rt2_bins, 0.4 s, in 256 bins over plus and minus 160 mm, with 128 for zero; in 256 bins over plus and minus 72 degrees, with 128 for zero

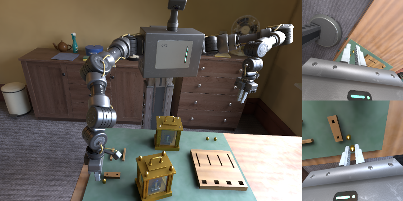R 633 -450 67, 0 0 -100, 99 -13 0, 15. L 381 340 238, 0 0 -100, 99 17 0, 14. Base. Camera 1220 -406 765, -84 22 -50, 22 97 7

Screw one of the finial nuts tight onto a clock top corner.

0 91 195 170 129 128 168 255 128 128 128 128 128 128 222 128 128 128
